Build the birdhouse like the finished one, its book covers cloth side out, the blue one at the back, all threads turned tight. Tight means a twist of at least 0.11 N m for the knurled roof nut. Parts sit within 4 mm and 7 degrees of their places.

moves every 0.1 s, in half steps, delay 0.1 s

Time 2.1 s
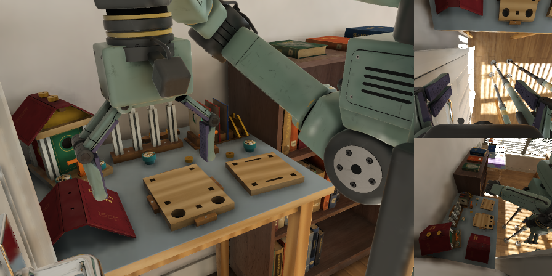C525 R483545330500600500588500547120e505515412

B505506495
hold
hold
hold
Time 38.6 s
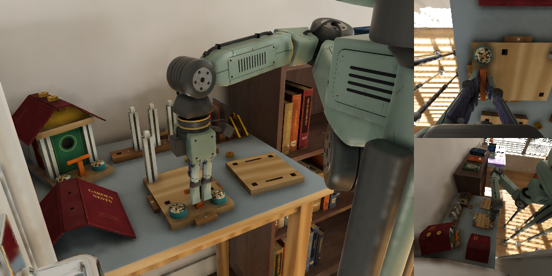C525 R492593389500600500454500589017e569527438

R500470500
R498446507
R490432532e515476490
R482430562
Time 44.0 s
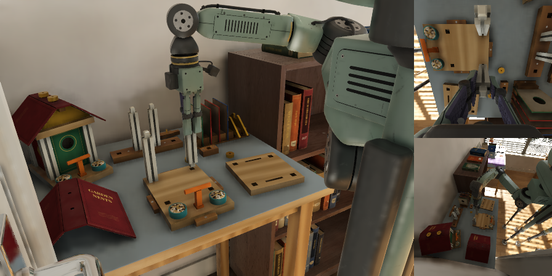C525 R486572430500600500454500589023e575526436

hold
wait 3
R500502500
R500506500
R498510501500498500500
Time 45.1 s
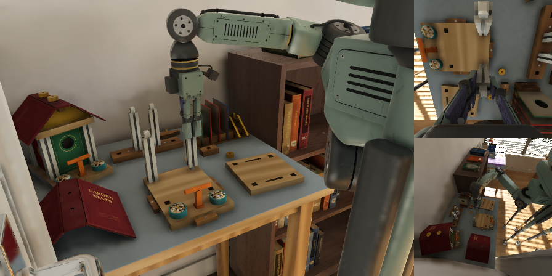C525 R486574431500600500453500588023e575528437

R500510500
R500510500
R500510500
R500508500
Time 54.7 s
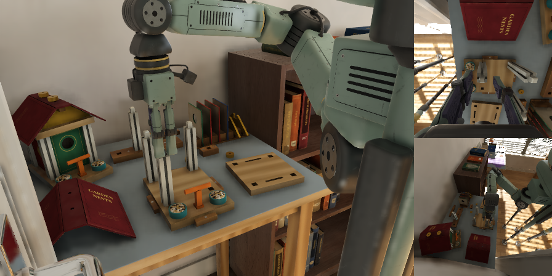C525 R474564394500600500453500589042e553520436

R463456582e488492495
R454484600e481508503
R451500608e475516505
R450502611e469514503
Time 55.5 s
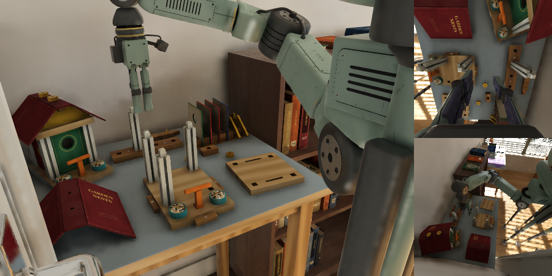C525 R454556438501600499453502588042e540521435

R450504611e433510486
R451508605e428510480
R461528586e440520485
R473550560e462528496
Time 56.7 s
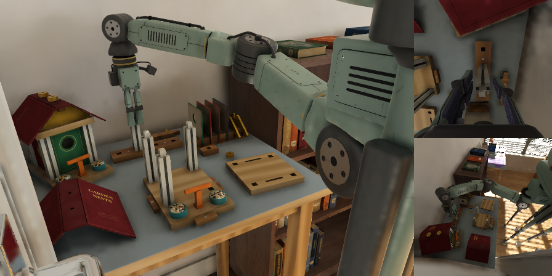C525 R443577463500600500454500589043e527533435

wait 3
R500500500500502500460
R500500500500504500460
R500500500500502500460
R500500500500500500463
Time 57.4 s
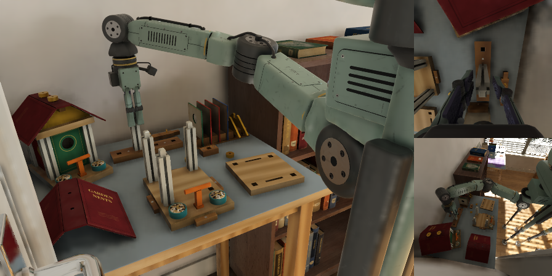C525 R443577463500600500455500589034e527533435

hold
hold
hold
R500498500
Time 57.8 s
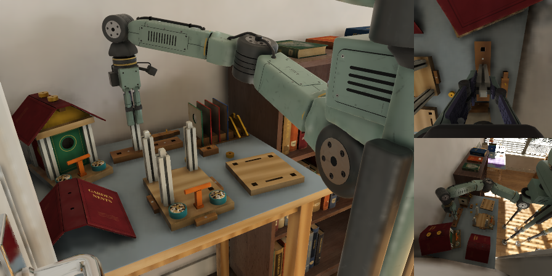C525 R443577463500600500455500589023e527533435

R500484500
R502464496
R519444479
R538430462e542460503
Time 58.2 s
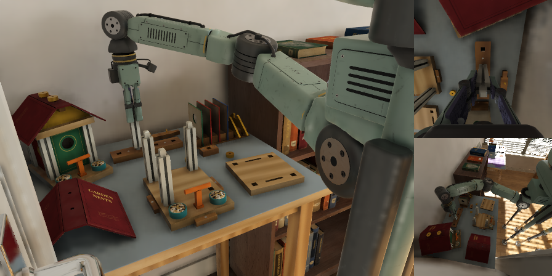C525 R443572462500600500455500589023e528530434

R558426445e563456506
R568428431e573458506
R572432428e575462501
R574432426e571462497
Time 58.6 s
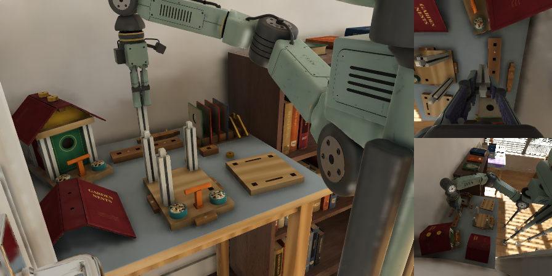C525 R456557450500600501455499589023e543521435

R575432425e566466494
R577430424e565464489
R577432424e559466486
R575442425e558470485
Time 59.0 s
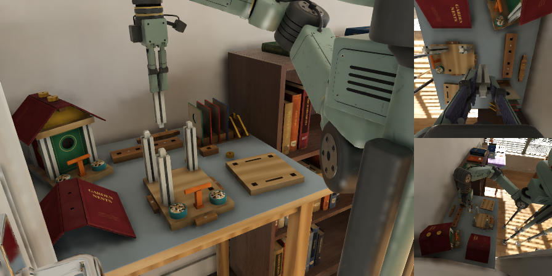C525 R469544436500600501455499589023e554515434

R574476423499498498500e565486489
R574520426e570508498
R564564437e565530508
R554594446e560544512
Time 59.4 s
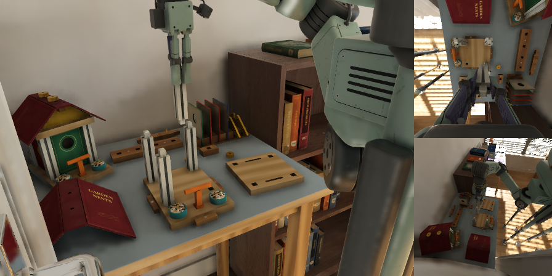C525 R485539420500600501454499589023e567512432

R545606454e553550513
R542606456e546550511
R535590464e538542507
R525570474e529534506
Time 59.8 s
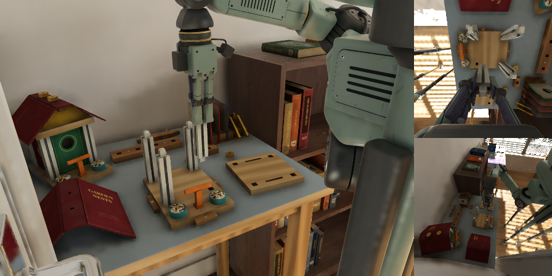C525 R495560410500600501454499589023e579522434

R514546485e515524505
R506530495e508514503
R502514499e504506502
Re503500500
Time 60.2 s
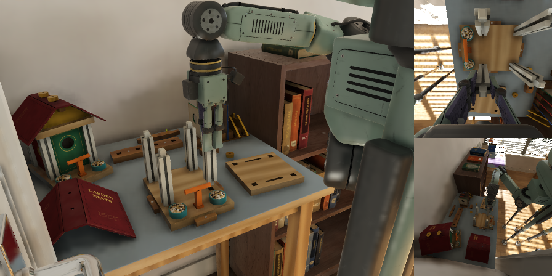C525 R499572406500600500454500589023e583527435

hold
R500500500
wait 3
R500502500
R501506502
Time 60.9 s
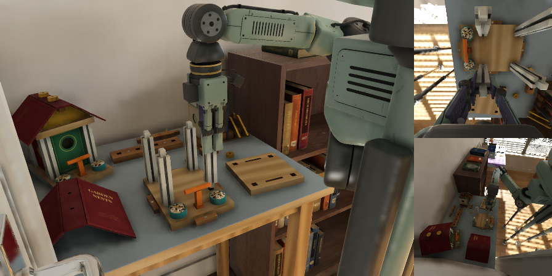C525 R499572406500600500454500589023e583527435

R501510502498498501500
R500510500
R500512500500500500500
R500512500
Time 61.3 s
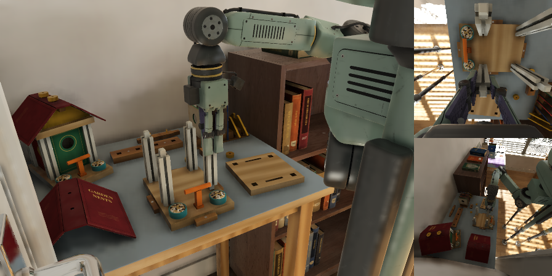C525 R499574406500600500453500588023e583529435

R500512500
R500510500
R500512500
R500512500
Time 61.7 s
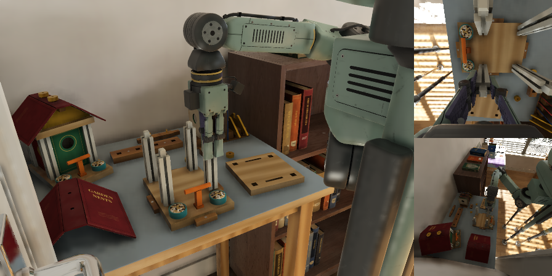C525 R499576406500600500453500589023e583530436

hold
hold
R500504500500500500512
R500502500
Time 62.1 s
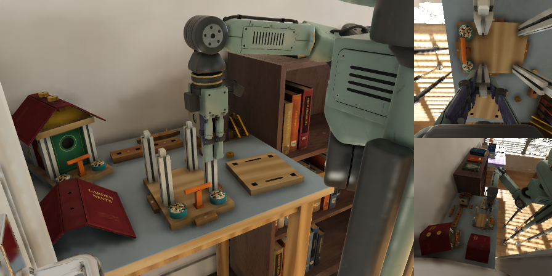C525 R499577406500600500453500589023e583530436

hold
R500494500
R500474500
R500454500
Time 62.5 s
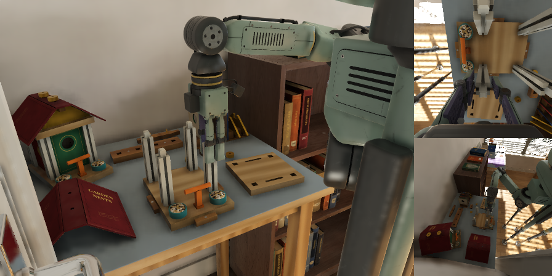C525 R499576406500600500454500589035e583530435

R500444500e498470491
R500446500e497468490
R500458500
R500474500
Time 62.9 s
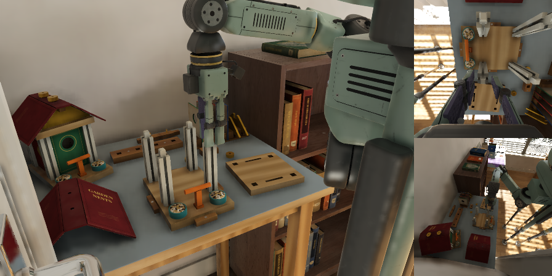C525 R499566406500600500453500589035e583525434

R500488500
hold
hold
hold
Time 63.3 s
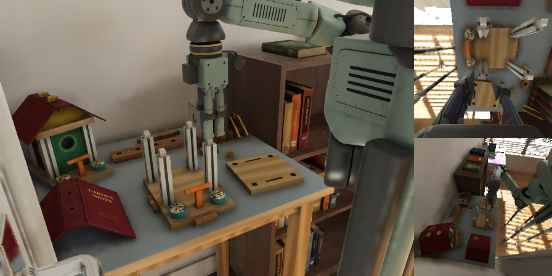C525 R499562406500600500453500589035e582523434

R502474517500508500484
R504446536500520500500
R507422560500534500500e513462478
R508418583500544500500e513456475
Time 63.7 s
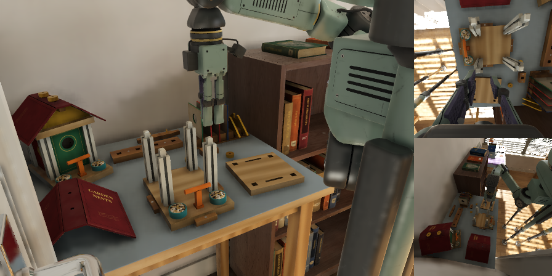C525 R500555411500600500462500593028e583521432

R510438607500556500500e515464477
R512472624500566500500e513476484
R512498634502572499500e508488491
R514512639502574499500e497492497
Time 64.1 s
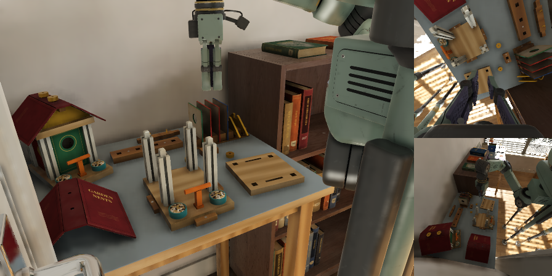C525 R502544434500600499504501600020e586514428

R512520637502572499500e491498502
R514524636503572500500e482500507
R513530631503572500500e475506511
R513540629503570500500e469512516
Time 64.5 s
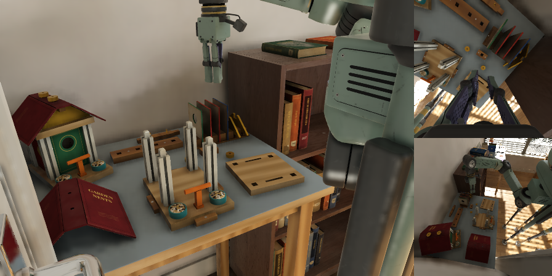C525 R505548463500600499554501584019e584514429

R510562616503562500500e471526522
R508582598503552500500e477536525
R507592576503540500500e485542523
R505590551503526500500e494540518
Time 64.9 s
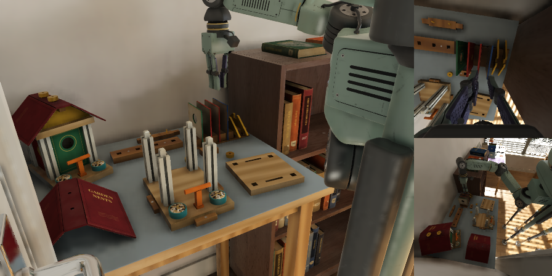C525 R507564487500600499586501552019e577521434

R501580526503514500500
R498564507
R498544501
R500528500
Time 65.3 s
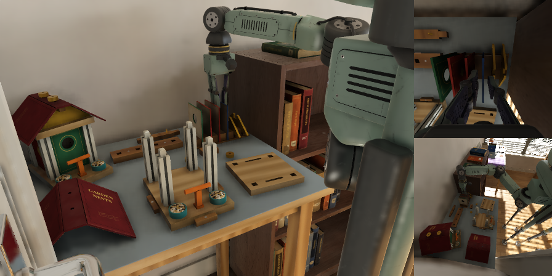C525 R507576491499600499589501546019e578526436

R500516500
hold
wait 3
R500500500500500500481
hold
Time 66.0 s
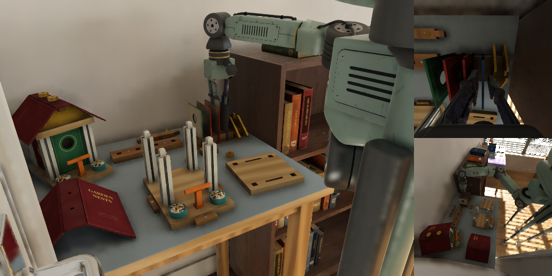C525 R507579491499600500589501546019e579528436

hold
hold
hold
hold
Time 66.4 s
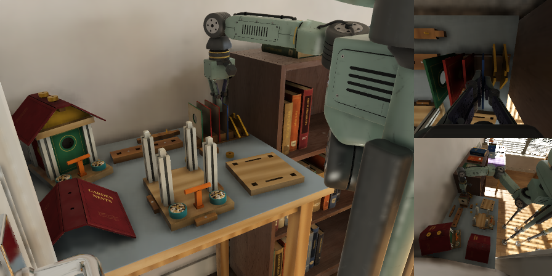C525 R507579491499600500589501546004e579528436

hold
hold
R500486500
R500460500
